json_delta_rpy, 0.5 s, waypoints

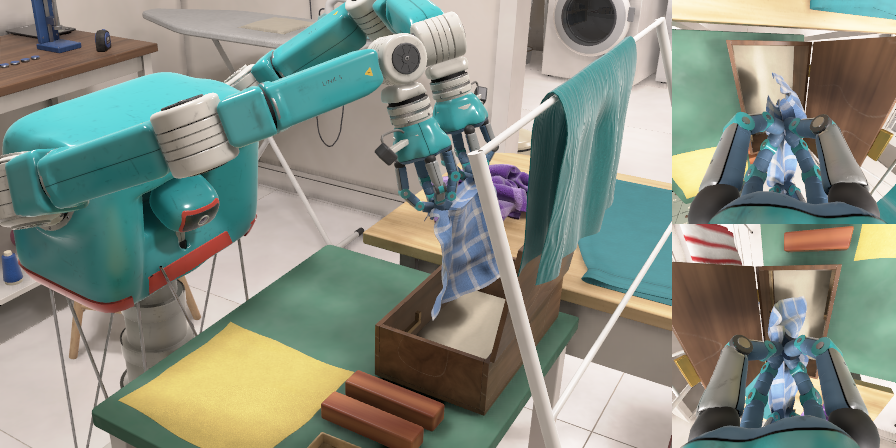R 590 15 263, 34 0 -94, -65 72 -23, 5, tips 0 -11 118, 10 0 118, 0 8 123, -8 0 123. L 592 144 264, 34 -2 -94, 68 69 24, 2, tips 0 8 120, 9 0 115, 0 -8 121, -8 0 120. Base. Camera 1025 -934 737, -48 76 -44, 85 53 -1

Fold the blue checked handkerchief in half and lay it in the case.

{"right": {"position": {"x": -0.1, "y": -0.2, "z": -1.3}, "rotation": {"roll": -0.1, "pitch": -0.4, "yaw": -0.2}, "grip": 0.00, "thumb": {"thumb_x": 0.0, "thumb_y": 20.4, "thumb_z": -15.8}, "index": {"index_x": -31.7, "index_y": 0.0, "index_z": -28.1}, "middle": {"middle_x": 0.0, "middle_y": -41.9, "middle_z": -45.5}, "ring": {"ring_x": 42.0, "ring_y": 0.0, "ring_z": -46.0}}, "left": {"position": {"x": -0.1, "y": 0.4, "z": -1.0}, "rotation": {"roll": -0.1, "pitch": -0.5, "yaw": 0.2}, "grip": 0.00, "thumb": {"thumb_x": 0.0, "thumb_y": -25.9, "thumb_z": -21.4}, "index": {"index_x": -20.7, "index_y": 0.0, "index_z": -17.2}, "middle": {"middle_x": 0.0, "middle_y": 37.9, "middle_z": -39.4}, "ring": {"ring_x": 37.0, "ring_y": 0.0, "ring_z": -36.8}}}
